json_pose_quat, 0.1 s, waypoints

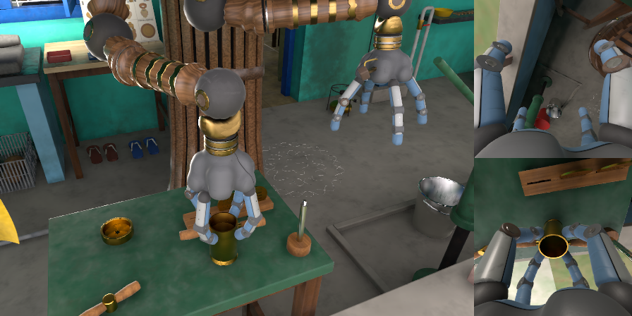R 706 24 91, 0 0 -100, 55 84 0, 57, tips 0 -39 179, 39 -1 180, 0 38 180, -37 0 180. L 446 419 184, 13 6 -99, 1 -100 -6, 195, tips 0 110 179, 110 0 179, 0 -110 179, -110 0 179. Base. Camera 1266 27 609, -84 4 -54, 4 100 1
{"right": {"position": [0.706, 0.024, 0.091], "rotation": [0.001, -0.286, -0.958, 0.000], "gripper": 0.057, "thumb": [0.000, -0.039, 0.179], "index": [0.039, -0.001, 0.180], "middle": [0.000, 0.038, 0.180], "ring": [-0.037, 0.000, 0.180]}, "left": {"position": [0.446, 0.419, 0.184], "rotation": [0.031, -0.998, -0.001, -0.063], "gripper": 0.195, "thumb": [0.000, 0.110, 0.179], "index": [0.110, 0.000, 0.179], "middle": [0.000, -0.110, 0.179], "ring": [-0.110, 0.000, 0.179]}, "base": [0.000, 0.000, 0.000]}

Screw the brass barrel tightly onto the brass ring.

{"right": {"position": [0.706, 0.025, 0.090], "rotation": [0.000, -0.285, -0.958, 0.000], "gripper": 0.039, "thumb": [0.000, -0.018, 0.171], "index": [0.014, 0.000, 0.167], "middle": [0.000, 0.013, 0.168], "ring": [-0.013, 0.000, 0.167]}, "left": {"rotation": [0.028, -0.998, -0.002, -0.062]}}
